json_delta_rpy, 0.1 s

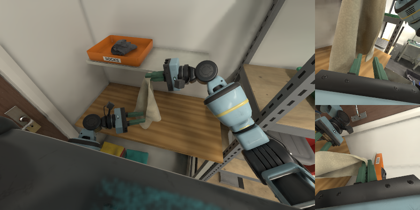R 480 161 1155, -2 97 -23, -1 23 97, 3. L 420 187 964, 52 -84 -15, -85 -52 -1, 30. Base. Head 15 47. Camera 85 21 1443, 66 18 -73, 26 -97 0

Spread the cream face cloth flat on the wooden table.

{"left": {"position": {"x": 2.9, "y": -5.5, "z": -1.3}}}
